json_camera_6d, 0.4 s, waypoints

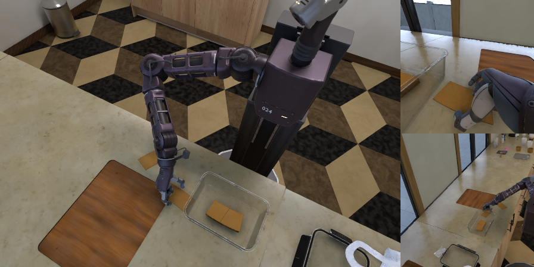R -84 218 850, 44 73 52, -56 68 -48, 41, tips 13 3 98, 13 76 99, 5 37 62, -8 34 55, -18 33 50. Camera 841, 5 -56 -83
{"arm": {"position": [-0.084, 0.218, 0.850], "rotation": [0.704, 0.082, -0.705, -0.559, 0.677, -0.479], "gripper": 0.041, "thumb": [0.013, 0.003, 0.098], "index": [0.013, 0.076, 0.099], "middle": [0.005, 0.037, 0.062], "ring": [-0.008, 0.034, 0.055], "little": [-0.018, 0.033, 0.050]}}

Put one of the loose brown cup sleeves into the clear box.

{"arm": {"position": [-0.084, 0.221, 0.856], "rotation": [0.705, 0.080, -0.705, -0.558, 0.675, -0.482], "gripper": 0.041, "thumb": [0.013, 0.003, 0.098], "index": [0.013, 0.076, 0.099], "middle": [0.005, 0.037, 0.062], "ring": [-0.008, 0.034, 0.056], "little": [-0.018, 0.033, 0.051]}}
